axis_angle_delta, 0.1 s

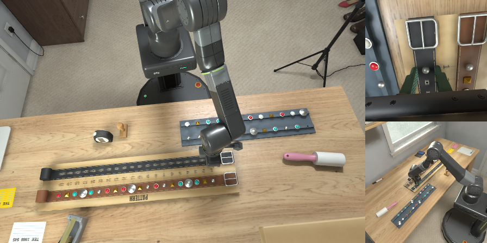R 629 70 42, 0 0 -100, 99 -12 0, 32. Base. Camera 870 -47 928, -43 5 -90, 21 98 -5

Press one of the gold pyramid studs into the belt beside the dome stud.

position: 0.0 0.1 0.7; rotation: -0.94 -0.33 0.00 0.1
base: 0.0 0.0 0.0
